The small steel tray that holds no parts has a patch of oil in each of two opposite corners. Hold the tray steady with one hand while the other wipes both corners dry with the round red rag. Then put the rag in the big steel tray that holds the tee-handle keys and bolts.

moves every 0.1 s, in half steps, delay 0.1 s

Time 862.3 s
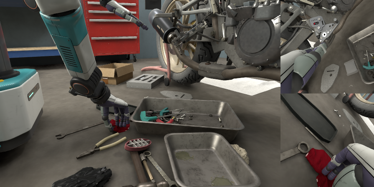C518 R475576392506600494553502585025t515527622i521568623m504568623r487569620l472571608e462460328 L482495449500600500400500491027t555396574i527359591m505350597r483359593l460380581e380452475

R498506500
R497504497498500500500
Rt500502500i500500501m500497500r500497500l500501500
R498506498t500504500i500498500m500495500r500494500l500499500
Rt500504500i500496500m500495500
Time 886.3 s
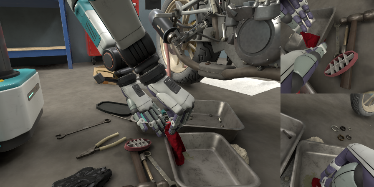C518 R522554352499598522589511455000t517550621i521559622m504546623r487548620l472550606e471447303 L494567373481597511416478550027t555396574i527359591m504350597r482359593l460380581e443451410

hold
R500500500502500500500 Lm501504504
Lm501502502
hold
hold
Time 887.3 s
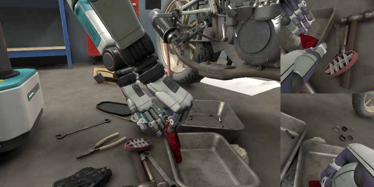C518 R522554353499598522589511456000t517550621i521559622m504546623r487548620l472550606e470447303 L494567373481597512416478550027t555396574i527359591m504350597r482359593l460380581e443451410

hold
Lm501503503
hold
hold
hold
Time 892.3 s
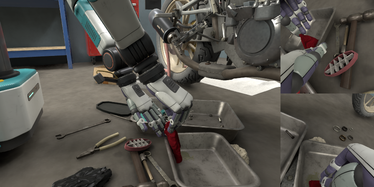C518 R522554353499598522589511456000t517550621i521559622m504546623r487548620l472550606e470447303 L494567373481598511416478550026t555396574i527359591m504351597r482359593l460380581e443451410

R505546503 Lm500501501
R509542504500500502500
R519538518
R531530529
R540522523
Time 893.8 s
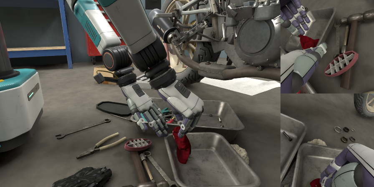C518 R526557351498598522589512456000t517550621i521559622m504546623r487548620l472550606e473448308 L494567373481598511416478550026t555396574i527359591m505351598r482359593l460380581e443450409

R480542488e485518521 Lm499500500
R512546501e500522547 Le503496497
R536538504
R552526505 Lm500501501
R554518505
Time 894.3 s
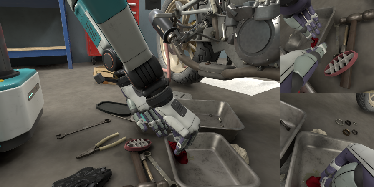C518 R527568349497597522589512456000t517550621i521559622m504546623r487548620l472550606e471452314 L494567373481597512416478550027t555396574i527359591m504350596r482359593l460380581e443450410

R554510505
R554504505 Lm500502502
R536486506
R505462505
R479448502e498476412 Lm500502503
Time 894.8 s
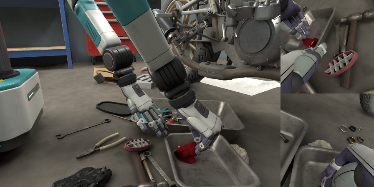C518 R539567351497598522589512456000t517550621i521559622m504546623r487548620l472550606e477453327 L494567373481597512416477550027t555396574i527359591m504350596r482359593l460380581e443450410

R454446504e488474412 Lm500503503
R435454509e478480424 Lm500502503e500500498
R429480507e471494453
R438508505e471508482 Le499502504
R461532502e479518512 Lm500502503
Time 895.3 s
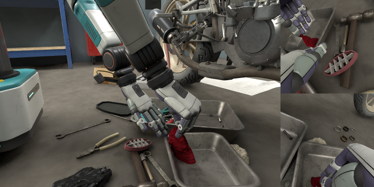C518 R525558352498598522589512456000t517550621i521559622m504546623r487548620l472550606e473448307 L494567373481597512416477550027t555396574i527359591m504350597r482359593l460380581e443450409

R489546504e492524539 Lm500502503
R521544507 Lm500503503e500502502
R545532512 Lm500504504
R553524509 Lm500504504
R554516507 Lm500503503
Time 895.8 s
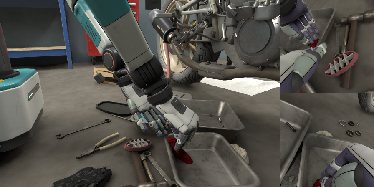C518 R528568354497597522589512456000t517550621i521559622m504546623r487548620l472550606e471453317 L494567373481598511416478550026t555396574i527359591m504351597r482359593l460380581e443450410

R554508505 Lm500501501
R552498505
R531472509
R509446514
R500430520e514472423
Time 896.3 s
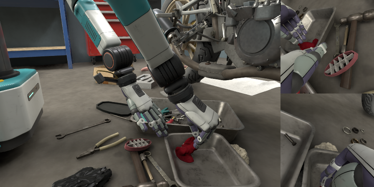C518 R540566356497598522589512456000t517550621i521559622m504546623r487548620l472550606e477453329 L494567373481597511416478550027t555396574i527359591m504350597r482359593l460380581e443451410

R499426535e517470440
R499438553e513482476 Le502498498
R501454572e512496511
R501468580e511504533 Le501498496
R501476580e511506543
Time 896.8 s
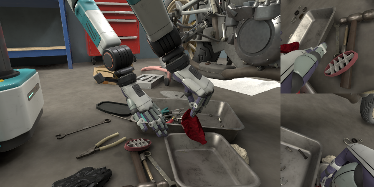C518 R540550370498598522589512456000t517550621i521559622m504546623r487548620l472550606e481448318 L494567373481597512416477550027t555396574i527359591m504350596r482359593l460380581e443451410

R501482572e509506543 Lm500502503
R498486555 Le502500500
R500492529
Lm500503504
R500500500 Lm500504504
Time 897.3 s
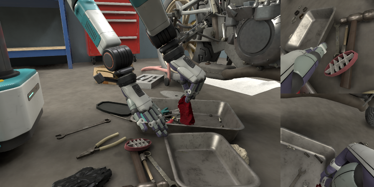C518 R540546384498598522589512456000t517550621i521559622m504546623r487548620l472550606e483449327 L494567373481597512416478550027t555396574i527359591m504350597r482359593l460380581e443450410

Lm500505505
Lm500504503
Lm500502502
Lm500503503
hold
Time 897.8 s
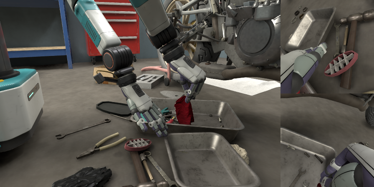C518 R540546384497598522589512456000t517550621i521559622m504546623r487548620l472550606e483449328 L494567373481597511416478550026t555396574i527359591m504350597r482359593l460380581e443450410

hold
hold
hold
hold
hold
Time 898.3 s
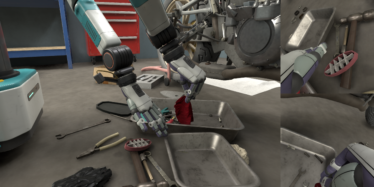C518 R540546384497598522589512456000t517550621i521559622m504546623r487548620l472550606e483449327 L494567373481597512416478550026t555396574i527359591m504351597r482359593l460380581e443450410

hold
hold
Lm500503504
hold
hold
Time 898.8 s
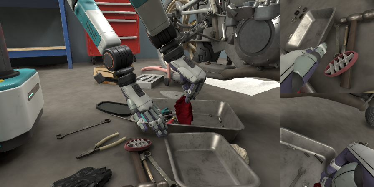C518 R540546384497598522589512456000t517550621i521559622m504546623r487548620l472550606e483449327 L494567373481597512416478550026t555396574i527359591m504351597r482359593l460380581e443450410

Lm501503504
Lm501502503
hold
Lm500502502
Lm500503504
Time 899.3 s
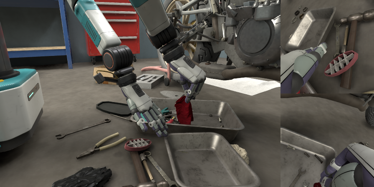C518 R540546384498598522589512456000t517550621i521559622m504546623r487548620l472550606e483449327 L494567373481597511416478550027t555396574i527359591m505350597r482359593l460380581e443450410

hold
Lm500502502
hold
Lm500501501
hold
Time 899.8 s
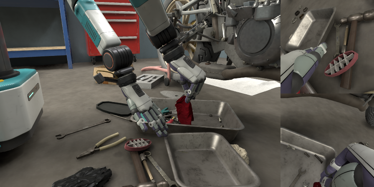C518 R540546384497598522589512456000t517550621i521559622m504546623r487548620l472550606e483449327 L494567373481598511416478550026t555396574i527359591m505350597r482359593l460380581e443450410

Lm500501501
Lm500501501
Lm500501501
Lm500502502
Lm500501501
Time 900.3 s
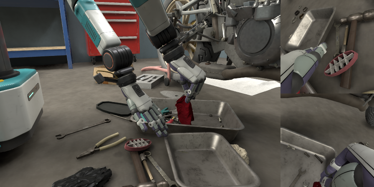C518 R540546384497598522589512456000t517550621i521559622m504546623r487548620l472550606e483449327 L494567373481597511416478550027t555396574i527359591m505350596r482359593l460380581e443450410

Lm499502502
Lm499503502
hold
Lm500503503
Lm500500501
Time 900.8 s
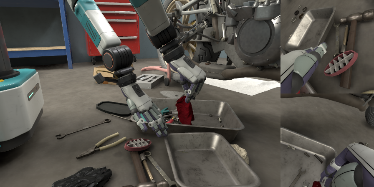C518 R540546384497598522589512456000t517550621i521559622m504546623r487548620l472550606e483449327 L494567373481597512416477550026t555396574i527359591m504350596r482359593l460380581e443450410

hold
Lm500501502
Lm500503504
hold
Lm500503504
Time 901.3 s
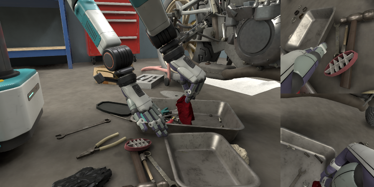C518 R540546384498598522589512456000t517550621i521559622m504546623r487548620l472550606e483449327 L494567373481597512416477550027t555396574i527359591m504350597r482359593l460380581e443450410

hold
hold
Lm500504504
hold
hold
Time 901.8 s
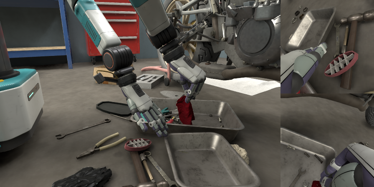C518 R540546384498598522589512456000t517550621i521559622m504546623r487548620l472550606e483449327 L494567373481598511416478550026t555396574i527359591m504351598r482359593l460380581e443450410

R498498498 Lm500502502
R492488482
R483478464
R477478446
R473486437
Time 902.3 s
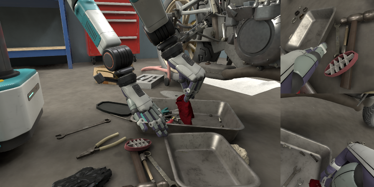C518 R537543379498598522589512456000t517550621i521559622m504546623r487548620l472550606e482448322 L494567373481597511416478550026t555396574i527359591m504351597r482359593l460380581e443450410

R473506437
R475528446
R485550466e489508504 Lm501502503
R495566487e493520533 Le500500498
R498564498e492524547
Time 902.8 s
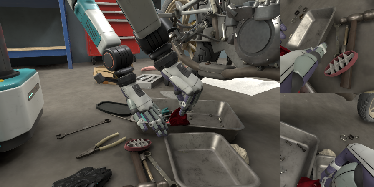C518 R531550365497597522589512456000t517550621i521559622m504546623r487548620l472550606e478447311 L494567373481597511416478550026t555396574i527359591m504350597r482359593l460380581e443450409

R499556496 Lm500501501e499502504
R499546485 Lm500503503
R498542473
R499540465
R498538461
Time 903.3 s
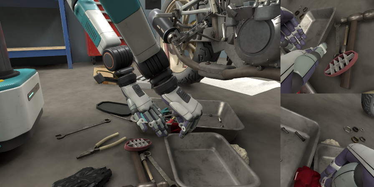C518 R531565361497597522589512456000t517550621i521559622m504546623r487548620l472550606e475452321 L494567373481597511416478550026t555396574i527359591m505350597r482359593l460380581e443450410

R497528454
R499514447
R502502445
R502492451
R500460482e507474438
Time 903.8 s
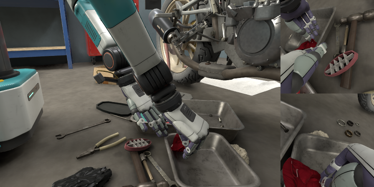C518 R531570348497598522589512456000t517550621i521559622m504546623r487548620l472550606e473453321 L494567373481597511416478550026t555396574i527359591m505350597r482359593l460380581e443450410

R497426516e514462423 Le500500500
R492416547e514466444
R489428569e511480476 Le501498496
R491458580e510500512 Lm500502503
R494492576e506516540
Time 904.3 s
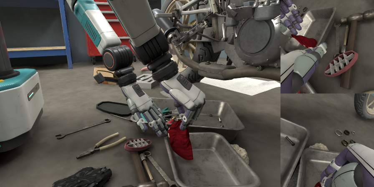C518 R530552357498598522589512456000t517550621i521559622m504546623r487548620l472550606e476446307 L494567373481597512416477550027t555396574i527359591m505350597r482359593l460380581e443450409

R494530548e499524551
R497556512 Lm499501501
R499556485 Lm499501501
R500546469
R502540462 Lm500502503
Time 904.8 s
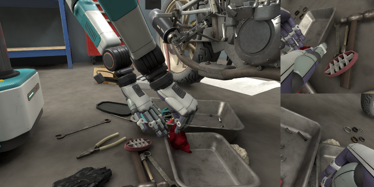C518 R529563363497598522589512456000t517550621i521559622m504546623r487548620l472550606e475452319 L494567373481597511416478550027t555396574i527359591m504350597r482359593l460380581e442451410

R502538462 Lm500503503
R506526454 Lm500502502
R507514450 Lm500503502
R510504445
R510492451e506488471 Lm500503503
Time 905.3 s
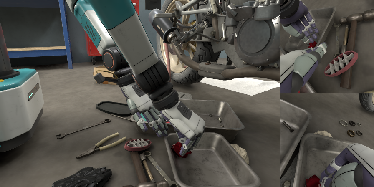C518 R530570351497598522589512456000t517550621i521559622m504546623r487548620l472550606e473454322 L494567373481597512416478550026t555396574i527359591m504350596r482359593l460380581e442451410

R510462473e514474446 Lm500500501
R509430498e515462428
R508410512e516454424 Lm500502503e503498497
R510402521e518452434 Lm500504504
R513412544e522466466 Le499502504
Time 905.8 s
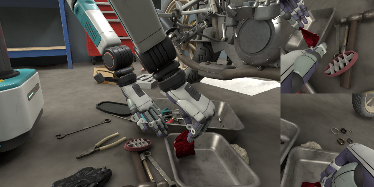C518 R533554347498598522589512456000t517550621i521559622m504546623r487548620l472550606e476446306 L494567373481597512416477550027t555396574i527359591m504350596r482359593l460380581e443450409

R516432569e524484501 Lm500503504
R516462589500498500500e523508538 Lm500502503
R517484600e521522564 Lm500503504
R517496602e519524576
R517498594e517520575 Le500500500
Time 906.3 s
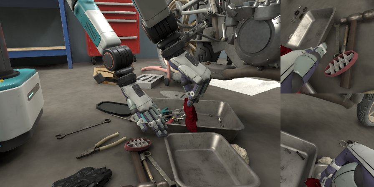C518 R537542369498598522589512457000t517550621i521559622m504546623r487548620l472550606e482443309 L494567373481597511416478550027t555396574i527359591m504350597r482359593l460380581e443450410

R512496576
R508496557
R506498530
R502498511
hold
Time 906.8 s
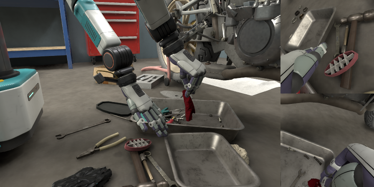C518 R539541385497598522589512457000t517550621i521559622m504546623r487548620l472550606e484447324 L494567373481598511416478550026t555396574i527359591m504351597r482359593l460380581e443450410

R500500500 Lm500502503
hold
Lm500502502
Lm500504505
Lm500505505
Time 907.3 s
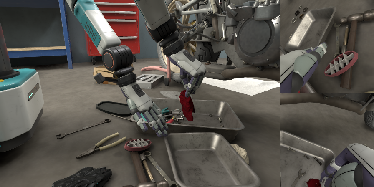C518 R539541385498598522589512457000t517550621i521559622m504546623r487548620l472550606e484447325 L494567373481598511416478550026t555396574i527359591m505350597r482359593l460380581e443450410

hold
Lm500504503
Lm500501501
Lm500502501
Lm500503503
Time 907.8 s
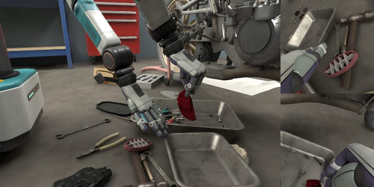C518 R539542385498598522589512457000t517550621i521559622m504546623r487548620l472550606e484447325 L494567373481598511416478550026t555396574i527359591m505351597r482359593l460380581e443450410

hold
Lm499502502
hold
hold
Lm500502503
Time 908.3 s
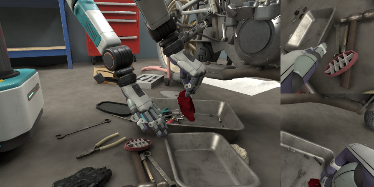C518 R539542385498598522589512457000t517550621i521559622m504546623r487548620l472550606e484447325 L494567373481597512416477550026t555396574i527359591m504351596r482359593l460380581e443450410

hold
Lm500503504
hold
Lm500503504
hold
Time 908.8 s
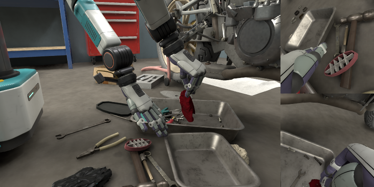C518 R539541385498598522589512457000t517550621i521559622m504546623r487548620l472550606e484447325 L494567373481597512416478550026t555396574i527359591m504351597r482359593l460380581e443450410

Lm500502503
hold
hold
Lm500501501
hold
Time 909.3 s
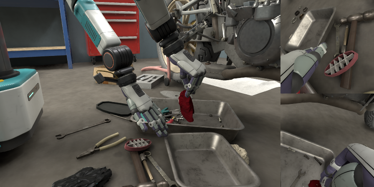C518 R539542385498598522589512457000t517550621i521559622m504546623r487548620l472550606e484447325 L494567373481598511416478550026t555396574i527359591m504350597r482359593l460380581e443450410

hold
hold
hold
hold
Lm500502502
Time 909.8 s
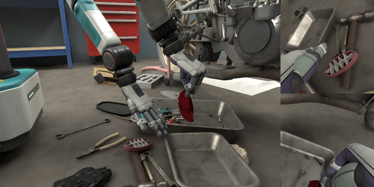C518 R539542385498598522589512457000t517550621i521559622m504546623r487548620l472550606e484447325 L494567373481597512416478550027t555396574i527359591m504350597r482359593l460380581e443450410

hold
hold
Lm500502503
hold
hold
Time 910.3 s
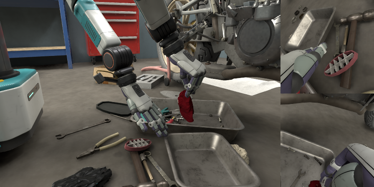C518 R539542385498598522589512457000t517550621i521559622m504546623r487548620l472550606e484447325 L494567373481597512416478550027t555396574i527359591m504350597r482359593l460380581e443450410

Lm500501502
Lm500502503
Lm500503503
Lm500502502
Lm500503503
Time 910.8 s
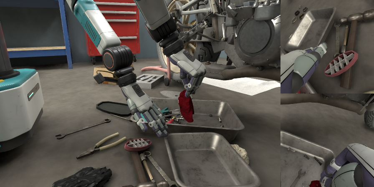C518 R539541385498598522589512457000t517550621i521559622m504546623r487548620l472550606e484447325 L494567373481598511416478550026t555396574i527359591m504350597r482359593l460380581e443450410

Lm500502502
hold
hold
hold
hold
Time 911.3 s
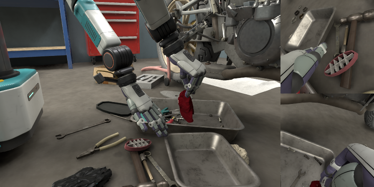C518 R539542385498598522589512457000t517550621i521559622m504546623r487548620l472550606e484447325 L494567373481597512416478550027t555396574i527359591m504350597r482359593l460380581e443450410

hold
hold
hold
hold
hold
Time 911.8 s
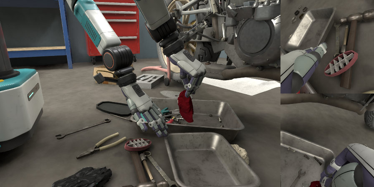C518 R539542385498598522589512457000t517550621i521559622m504546623r487548620l472550606e484447325 L494567373481597512416478550027t555396574i527359591m504350597r482359593l460380581e443450410

hold
Lm501502503
hold
hold
Lm500502502
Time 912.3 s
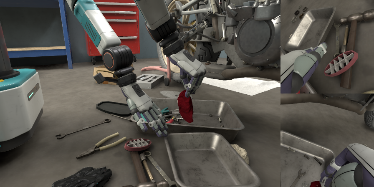C518 R539541385498598522589512457000t517550621i521559622m504546623r487548620l472550606e484447325 L494567373481597512416478550027t555396574i527359591m505350597r482359593l460380581e443450410

Lm500501501
hold
Lm500502503
hold
Lm500502503
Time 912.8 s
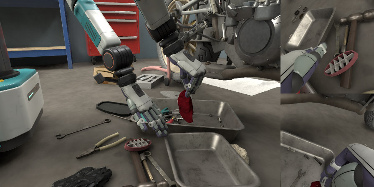C518 R539542385498598522589512457000t517550621i521559622m504546623r487548620l472550606e484447325 L494567373481597512416478550027t555396574i527359591m505350597r482359593l460380581e443450410

hold
Lm500501501
hold
hold
hold
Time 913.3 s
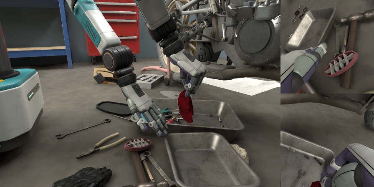C518 R539542385498598522589512457000t517550621i521559622m504546623r487548620l472550606e484447325 L494567373481597511416478550027t555396574i527359591m505350597r482359593l460380581e443450410

hold
hold
Lm500502502
hold
Lm500502501
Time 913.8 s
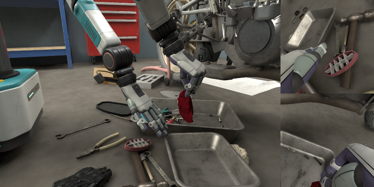C518 R539542385498598522589512457000t517550621i521559622m504546623r487548620l472550606e484447325 L494567373481597511416478550027t555396574i527359591m505350597r482359593l460380581e443450410

Lm499503502
hold
hold
Lm500503504
hold
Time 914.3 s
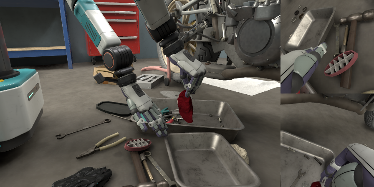C518 R539542385498598522589512457000t517550621i521559622m504546623r487548620l472550606e484447325 L494567373481597512416477550026t555396574i527359591m504351596r482359593l460380581e443450410

hold
R504510509500496498500 L504488501
R506520520501490496500 L502476498m500504504e482532576
R507526526501486494500 L493466503m501500500e480530586
R508530522502484492500 L484456507m500498498e477524589
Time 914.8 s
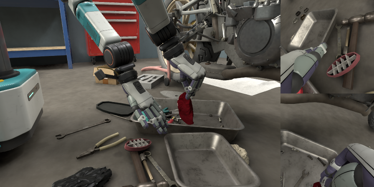C518 R540545388498597522592510461000t517550621i521559622m504546623r487548620l472550606e484448327 L494563373480597512416477550025t555396574i527359591m504354600r482359593l460380581e440454418

R508534520501484494500 L474448517m500498498e472520592
R507540516503484495500 L460440524m500498498e463516596
R508544512504482493500 L448438532
R503548503502482492500 L441444538
R502544500502484492500 L440450540m500499499
